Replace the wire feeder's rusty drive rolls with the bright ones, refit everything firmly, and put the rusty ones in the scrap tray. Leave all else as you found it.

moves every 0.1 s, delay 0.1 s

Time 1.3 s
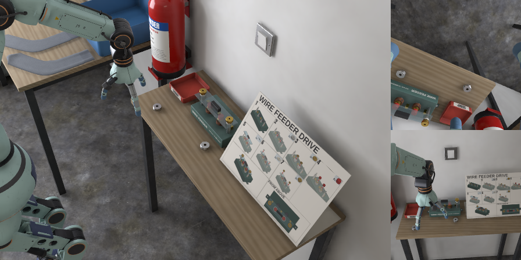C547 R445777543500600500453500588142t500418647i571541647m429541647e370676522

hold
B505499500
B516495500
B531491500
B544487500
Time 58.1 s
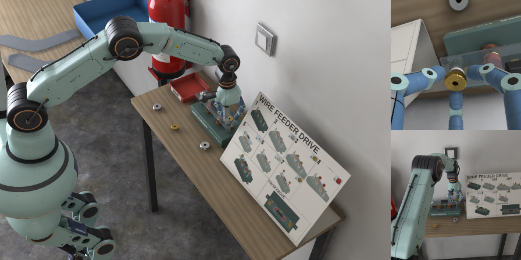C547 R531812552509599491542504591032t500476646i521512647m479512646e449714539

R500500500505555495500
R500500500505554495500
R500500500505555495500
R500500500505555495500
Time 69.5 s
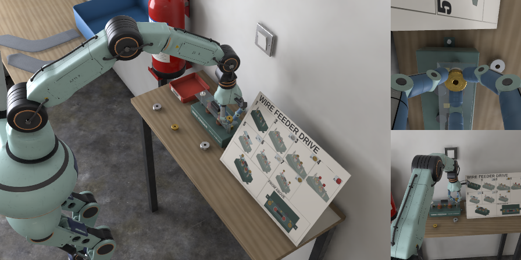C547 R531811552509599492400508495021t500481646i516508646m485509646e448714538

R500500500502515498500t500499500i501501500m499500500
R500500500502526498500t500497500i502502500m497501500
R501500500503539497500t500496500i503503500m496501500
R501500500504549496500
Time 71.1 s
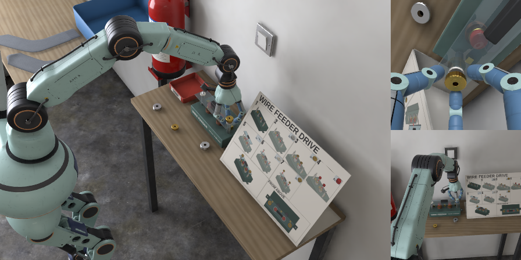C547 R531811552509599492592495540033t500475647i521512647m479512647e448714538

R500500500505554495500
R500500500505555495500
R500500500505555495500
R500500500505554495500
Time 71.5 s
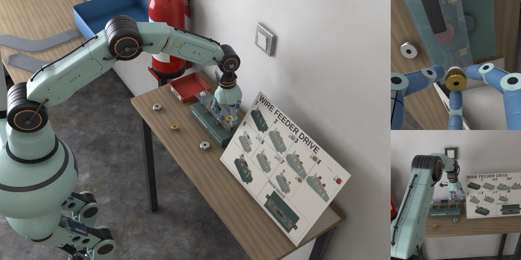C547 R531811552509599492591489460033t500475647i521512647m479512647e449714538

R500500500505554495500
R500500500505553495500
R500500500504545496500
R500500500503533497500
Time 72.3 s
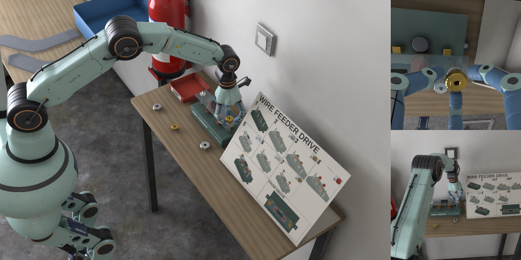C547 R531811552509599492512491401033t500475647i521512647m479512647e448714538

hold
R500500500500499500500t500505500i495498500m505497500
R500500500500498500500
R500500500500496500500t500505500i495498500m505497500
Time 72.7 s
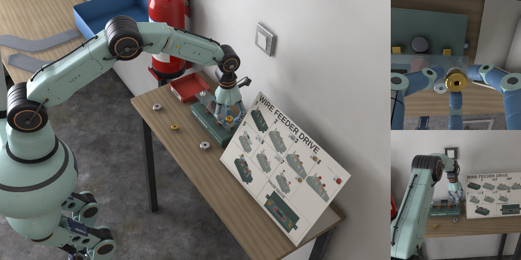C547 R531811552509599492513491401028t500478647i520511647m481511647e448714538

R500500500499494501500t500505500i495497500m506497500
R500500500499489501500t500501500i498499499m502499499
R500500500498481502500t500505497i492495496m508496496
R500500500497470503500t500510495i486491492m515492491
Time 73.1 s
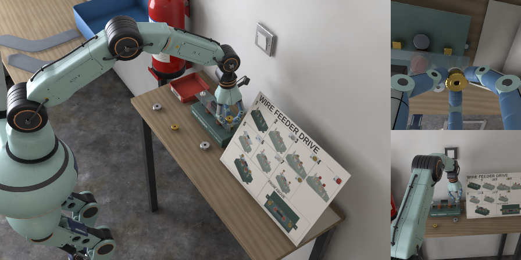C547 R531811552509599492526490404024t500480647i517511648m483509648e448714538

R500500500496458504500t500514493i483489489m519491489
R500500500496451504500i484489490m519492490
R500499500495446504500t500512494i484489491m519493490
R500499500495444505500
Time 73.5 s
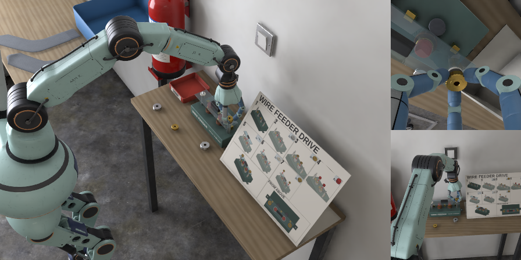C547 R531812552509599492579488440021t500482646i516510646m483508647e448713538

R500499500495444505500t500512495i485489492
R500499500495443505500
R500499500494443505500
R500499500494444505500
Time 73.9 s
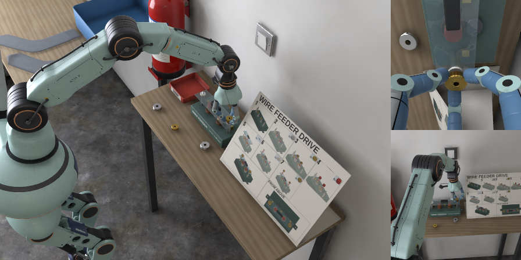C547 R531811552509599492598493520021t500482646i515510646m483508647e448714538

R500499500494443505500t500512494i487488492m520494490
R500499500494443505500
R500499500494443505500
R500500500495444505500
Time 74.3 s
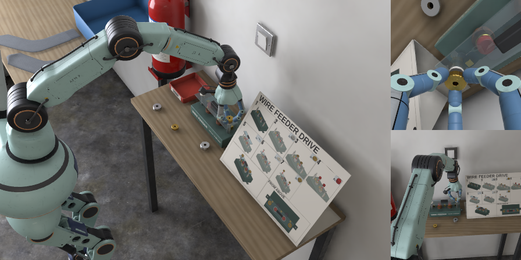C547 R532811552509599492549503587021t500481646i515509646m484509647e448714538

R499500500495444505500
R499500500494444505500
R500500500494444505500
R500500500495444505500
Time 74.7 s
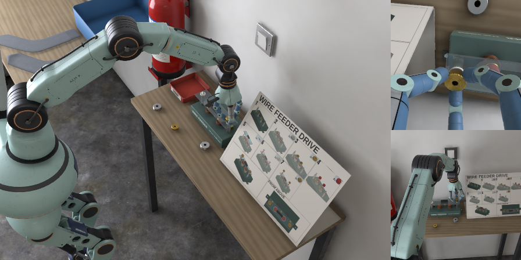C547 R531811553509599492467511594020t500481647i516509646m485508646e449714538

R500499499495444504500
R500499499494444504500t500514493m517493491
R500500500494446504500
R500500500495454504500
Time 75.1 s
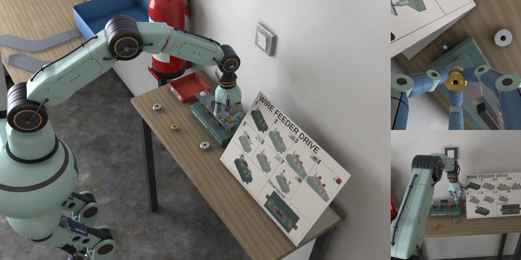C547 R531811553509599492408511537021t500481647i516509646m485509646e448714538

R500499499497465503500i485490492m515492492
R500500499498480502500
hold
hold
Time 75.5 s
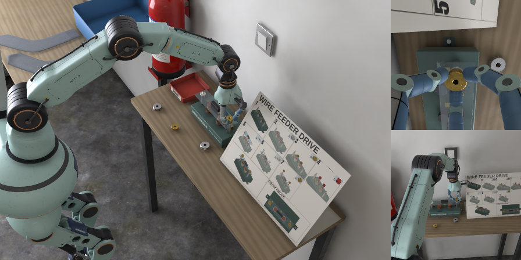C547 R531811553508599492400508495021t500481646i517509646m485508646e449714538

R500500500500502499500t500510495i488492494m512494494
R500499500500506499500t500504498i496497498m504498498
R500499499501516498500t500499500i501501500m499500500
R501500499502526497500t500497500i503502500m497501500
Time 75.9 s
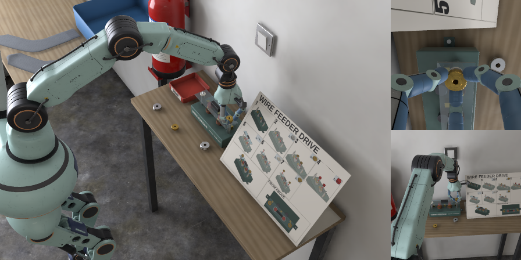C547 R531811553509599492400509502022t500480647i518509647m485509646e448713538

R500500500504539497500t500496500i503502500m496502500
R500500500505549496500i503502500m498501500
R500500500505553495500m498501500
R500500500505555495500m498501500
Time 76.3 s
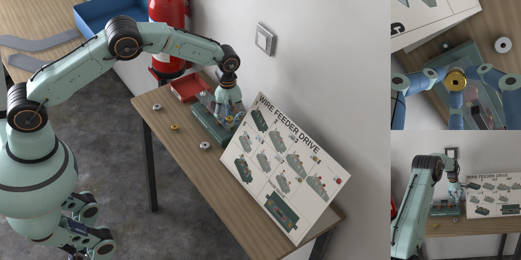C547 R531811552509599492421512560030t500476647i521511647m481511646e448713538

R500500500505556495500i500501500
R500500500505556495500
R500500501505555495500
R500500501505554496500
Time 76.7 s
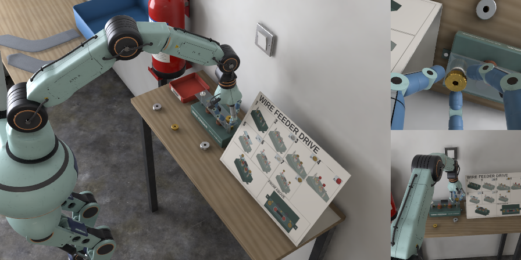C547 R531811552509599492492509599032t500476647i521512647m480512646e448713538

R500500500505555496500
R500500499505555495500
R500500500505555495500
R500500500505554495500
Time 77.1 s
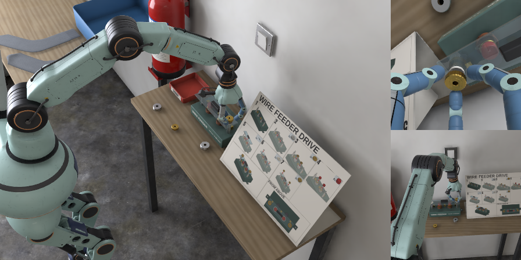C547 R531811552509599491568500574032t500476647i521512647m479512646e448714538

R500500500505555495500
R500500500505554495500
R500500500506555495500
R500500500506555495500
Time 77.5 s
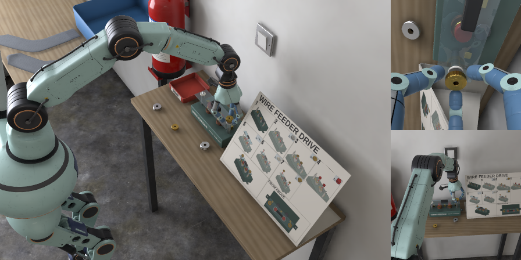C547 R531811552509599492599490491032t500476647i521512647m479512646e448714538

R500500500505555495500
R500500500505555495500
R500500500505554495500
R500500500505553495500
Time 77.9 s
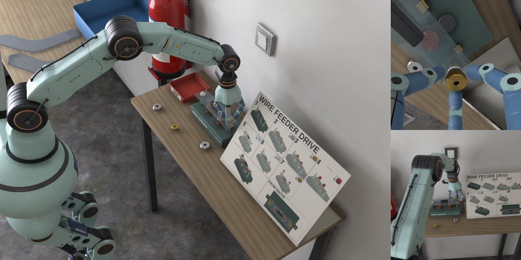C547 R531811552509599492567488427032t500476647i521512647m479512646e448713538

R500500500504545496500
R500500500503534497500
R500500500502519498500
hold
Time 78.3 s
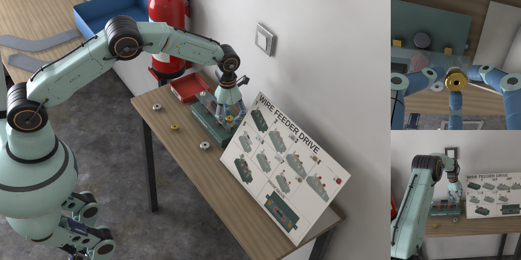C547 R531811552509599492513491401032t500476647i521512647m479512646e448713538

hold
hold
R500500500500499500500t500505500i495497500m503498501
R500500500499498501500
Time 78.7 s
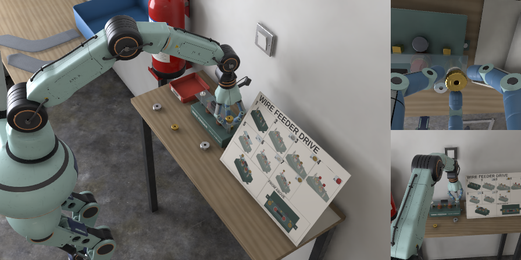C547 R531811552509599492512491401031t500477647i520512647m480512646e448713538

R500500500499496501500t500505500i495497500m504498500
R500500500500494500500t500505500i495497500m505497500
R500500500499488501500t500501500i499500500m505497500
R500500500498481502500t500503498i495497497m504498498
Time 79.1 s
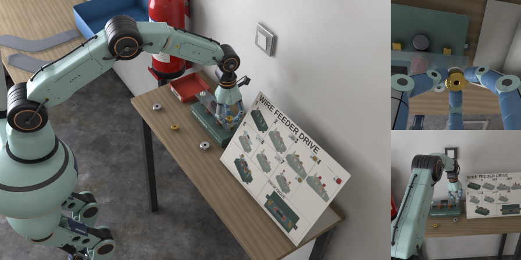C547 R531811552509599492523490403023t500481648i517510648m483509648e448713538

R500501500497469503500t500508496i489493494m510495495
R500500500496458504500t500510495i487491493m512494493
R500499500496450504500t500510496i487491493m513494493
R500499500495445505500t500511495i486490492m514493492
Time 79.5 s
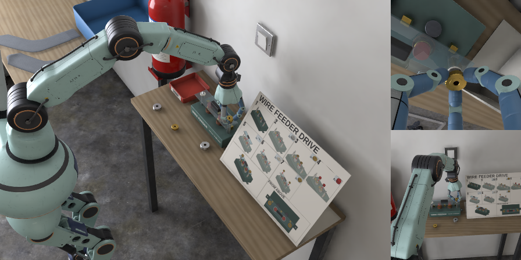C547 R531811552509599492580488441021t500482646i516510647m484509647e448713538

R500499500495443505500t500512495i485489491m516492491
R500499500495442505500t500513494i484489491m517492491
R500499500494442505500m517492490
R500499500494443505500
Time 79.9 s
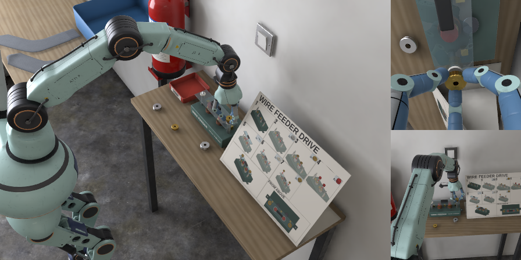C547 R531811552509599492597493524020t500482646i515509646m483509647e448713538

R500499500494443505500
R500499500495444505500
R500499500495442505500
R500499500494442505500
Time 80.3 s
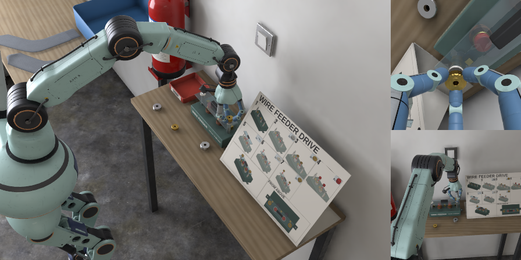C547 R531811553509599492555502584020t500482646i516508646m485509646e448713538

R500499499494443505500
R500499500494444505500
R500499500495442505500
R500499500495442505500m515491492
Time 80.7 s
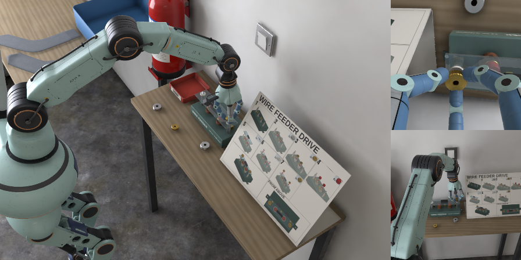C547 R531811553508599492462510592020t500482646i516508646m485509646e448714538

R500499499494443505500
R500499499495443504500
R500499499497447505500
R501499499499454506500
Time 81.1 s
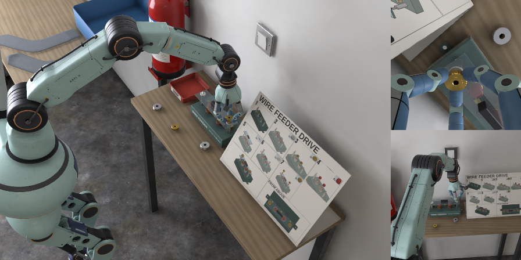C547 R531810552508599493410510542020t500482646i516508646m485509646e448713538

R501500499501465506500
R501500499502474505500
R501500499503481505500
R501500500503487504500
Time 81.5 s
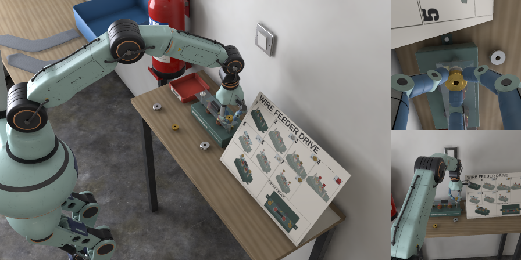C547 R531810552502600498400502501020t500482646i516508646m485509646e451716536

R500500500502494502500t500510496i488494495m510493495
R500500500501499501500
Ri488494494
R500500500
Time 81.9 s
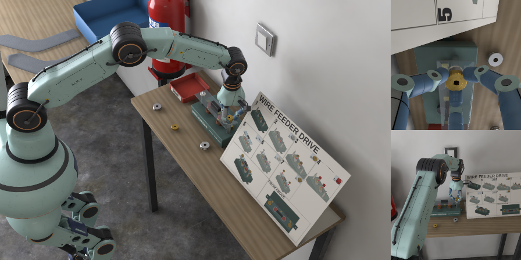C547 R532810552500600500400500496021t500482647i516509647m484509646e452718536

R500499500
R500494500
R499489499500501500500
R495484496500511500500
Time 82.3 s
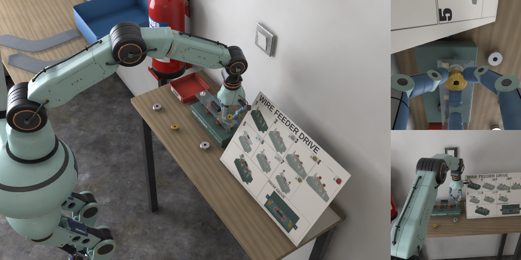C547 R531808552500600500400500496021t500482647i516509647m484509646e451716536

R490484491500523500500
R479493482500535500500i488492494m511493494
R470506475500544500500t500512495i486491493m513492493
R466515470500551500500t500513494i485491492m515491492
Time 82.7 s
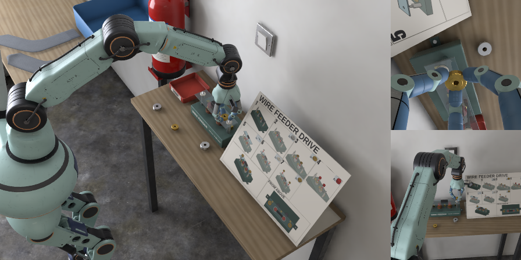C547 R523806545500600500410500544021t500482647i516509647m484509646e445706532

R467521468500554500500t500514493i484490491m515491491
R469526468500555500500
R471529468500555500500
R474531469500554501500
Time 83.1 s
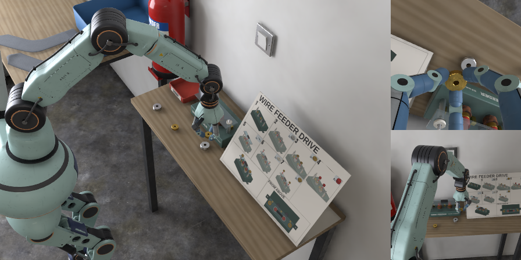C547 R509816531501600500470500596020t500482646i516509647m484509646e440700527

R476533471500554501500
R481536476500552500500
R487534483500544500500
R492528491499527500500
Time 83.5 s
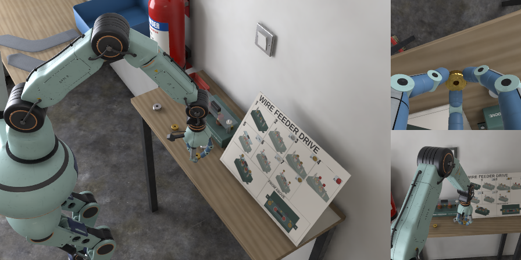C547 R501833520500600500549500587020t500482646i516509647m484509646e444703523

R497519497499511500500
R500512500500504500500
R500507500t500509496i488493494m510493495
R500503500
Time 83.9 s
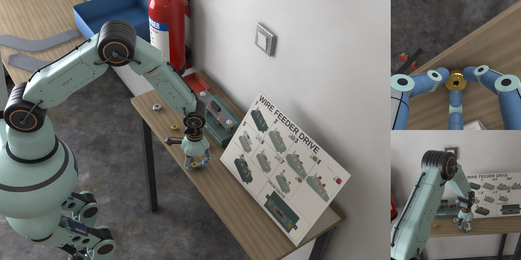C547 R500837520500600500554500584020t500482646i516509647m484509646e446706522

Rt500510496
Rt500512495i486492493m512492493
Rt500513494i485492492m514491492
Rt500511495i488493494m511493494
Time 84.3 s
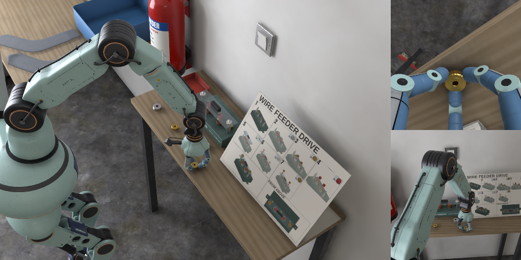C547 R500838520500600500554500584020t500481647i516509646m484508646e446706522

Rt500504498i496498498m504498498
Rt500499500i501501500m499501500
Rt500497500i503502500m497502500
Rt500495500i504502500m496502500
Rt500493500i506504500m494504500
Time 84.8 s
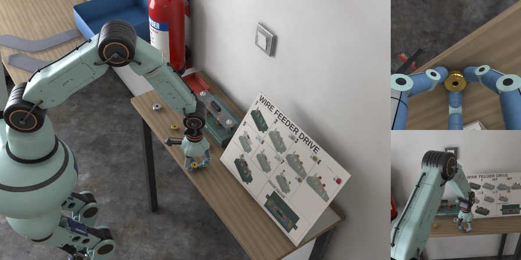C547 R500838520500600500554500584026t500479647i518510646m482510646e446706522

Rt500496500i505503500m496503500
Ri503502500
R500498500
R500493500
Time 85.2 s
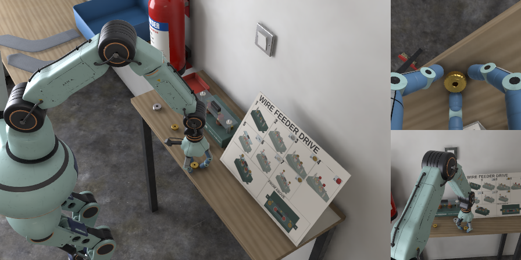C547 R500838520500600500554500584036t500474647i523513646m477513646e446706522

R501487501
R504483505
R508482509
R510486510
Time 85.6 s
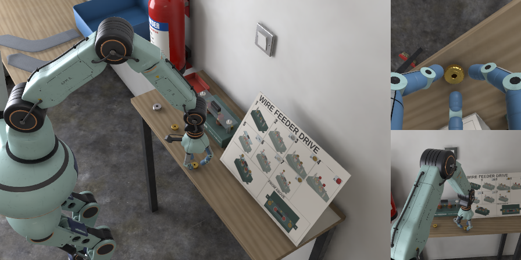C547 R501832521500600500554500584036t500474647i523513646m477513646e444703523

R510492510
R506497506
hold
hold
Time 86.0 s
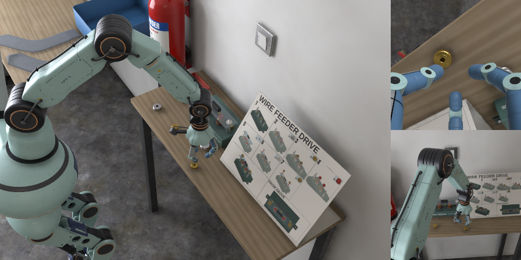C547 R505829525500600500554500584036t500474647i523513646m477513646e444703525

hold
Rt500497501i502501501m498502501
Rt500484504i514508504m486508504
Rt500464505i531518505m469518505
Rt500456500i541524500m459524500
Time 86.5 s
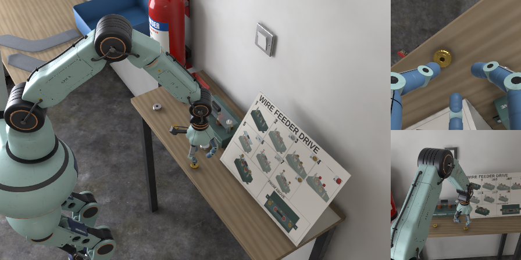C547 R505829525500600500554500584068t500457651i536521651m464521651e444703524

Rt500461496i535520496m465520496
Rt500477495i521512495m479512495
hold
hold
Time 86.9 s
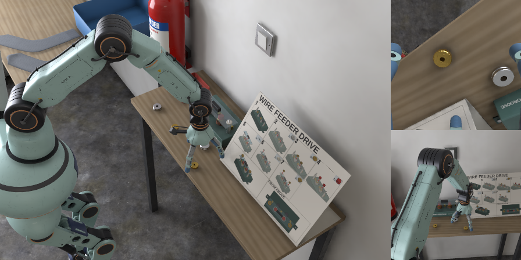C547 R505829525500600500554500584142t500419647i570540647m430540647e444703524

hold
R499497501t500513500i490495500m510494500
R498494502t500513500
R497489503t500511499i491495499m509495499
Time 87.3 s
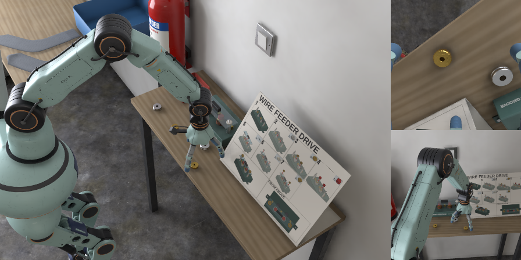C547 R504827525500600500554500584125t500430647i561536648m439535647e443702525

R497486504500499500500t500506499i492495499m508495499
R498481507t500505499i492495499m509495499
R500478510t500505500i491494500m510494500
R503477513500499500500t500506500i490494500m511494500
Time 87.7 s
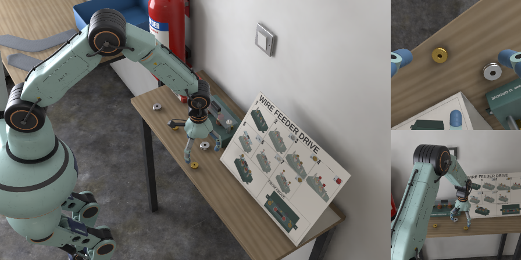C547 R504820528501600500553500585108t500436646i553531647m448530646e439698526

R506478514t500507500i489494500m511494500
R511480515500498501500t500508500i490494500m511494500
R516483517t500508500i490494497m511494496
R519488517500499500500t500508500i490494493m510494492
